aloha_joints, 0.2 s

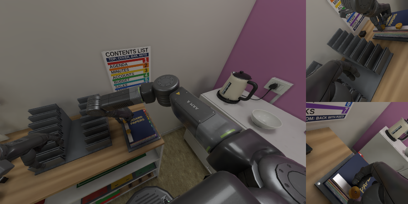R joints 90 2 -104 74 73 -107 148, 495 -39 77, 0 1 -100, 23 -97 -1, 31, tips 15 24 124, 24 70 125, 6 70 125, -10 41 65, -22 40 58. L joints 118 79 -120 131 76 -50 27, 379 259 162, 0 0 -100, -86 50 0, 62, tips 15 -8 124, 24 -85 125, 6 -85 125, -10 -41 66, -21 -39 60. Torso joints 330. Base. Camera 77 -31 578, 67 -31 -67, -41 -91 1
[2.067, 1.382, -2.098, 2.289, 1.326, -0.879, 0.468, 0.64, 0.015, -0.008, 0.124, 0.024, -0.085, 0.125, 0.006, -0.085, 0.125, -0.010, -0.041, 0.066, -0.021, -0.039, 0.060, 1.566, 0.040, -1.824, 1.294, 1.282, -1.866, 2.581, 0.32, 0.015, 0.024, 0.124, 0.024, 0.070, 0.125, 0.006, 0.070, 0.125, -0.010, 0.041, 0.065, -0.022, 0.040, 0.058, 0.330, 0.000, 0.000, 0.000]

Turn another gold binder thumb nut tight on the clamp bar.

[2.073, 1.383, -2.094, 2.291, 1.332, -0.885, 0.466, 0.65, 0.015, -0.008, 0.124, 0.024, -0.085, 0.125, 0.006, -0.085, 0.125, -0.010, -0.041, 0.065, -0.021, -0.039, 0.059, 1.621, 0.118, -1.878, 1.490, 1.177, -1.729, 2.372, 0.32, 0.016, 0.024, 0.124, 0.023, 0.070, 0.125, 0.006, 0.070, 0.125, -0.010, 0.041, 0.065, -0.022, 0.040, 0.058, 0.328, 0.000, 0.000, 0.000]
